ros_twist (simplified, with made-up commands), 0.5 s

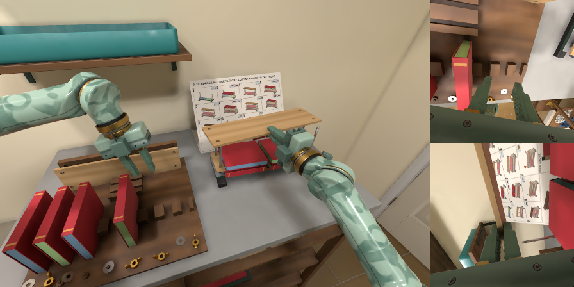R 646 7 209, 76 65 0, 0 1 -100, 7. L 434 317 162, 3 -26 -96, 48 -84 25, 35. Base. Head 18 37. Camera 159 27 512, 76 24 -60, 31 -95 0

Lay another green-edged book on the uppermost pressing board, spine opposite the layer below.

right_twist: {linear: {x: 0.062, y: -0.014, z: -0.028}, angular: {x: -0.01, y: -0.01, z: -0.28}}
right_gripper: {position: 0.000}
left_twist: {linear: {x: -0.050, y: 0.089, z: 0.012}, angular: {x: 0.44, y: 0.09, z: 0.18}}
left_gripper: {position: 0.035}
cmd_vel: {linear: {x: 0.000, y: 0.000}, angular: {z: 0.000}}
head: {pan: 0.00, tilt: 0.00}
